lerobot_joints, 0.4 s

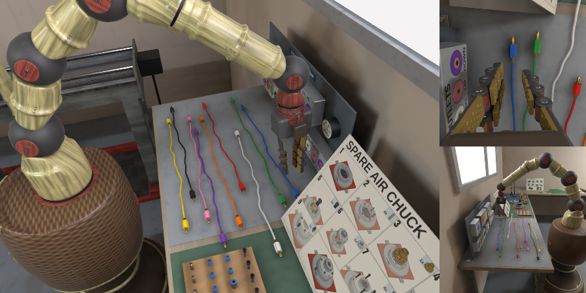R joints 24 26 21 79 -4 51 73, 638 -280 858, 3 -7 -100, -100 7 -4, 27. Torso joints 89. Base. Camera 255 -801 1506, 24 71 -66, 91 -40 -9
{"j1.pos": 23.6, "j2.pos": 25.8, "j3.pos": 20.9, "j4.pos": 79.0, "j5.pos": -3.7, "j6.pos": 50.9, "j7.pos": 72.7, "grip.pos": 20, "t1.pos": 89.2, "forward.pos": 0.0, "left.pos": 0.0, "turn_left.pos": 0.0}

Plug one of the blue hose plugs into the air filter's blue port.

{"j1.pos": 24.7, "j2.pos": 28.5, "j3.pos": 21.3, "j4.pos": 77.0, "j5.pos": -4.3, "j6.pos": 49.2, "j7.pos": 76.2, "grip.pos": 20, "t1.pos": 89.2, "forward.pos": 0.1, "left.pos": 0.0, "turn_left.pos": 0.0}
